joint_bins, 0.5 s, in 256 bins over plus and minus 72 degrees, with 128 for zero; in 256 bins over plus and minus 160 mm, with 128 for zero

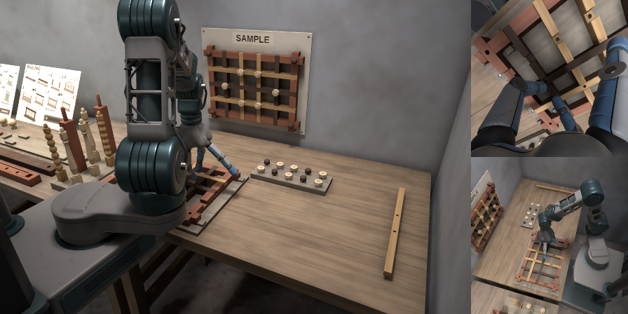R joints 63 -91 14 124 -1 44 10, 407 -3 879, -3 0 -100, 95 31 -3, 21, tips 0 -20 157, 122 0 140, 0 20 157, -122 0 140. Torso joints 570. Base. Camera -240 -612 1410, 71 51 -48, 56 -82 -3

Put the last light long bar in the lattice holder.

140 150 135 117 133 134 60 35 128 128 128 129 128 127 128 128 128 128 128 128 128 128 128 128
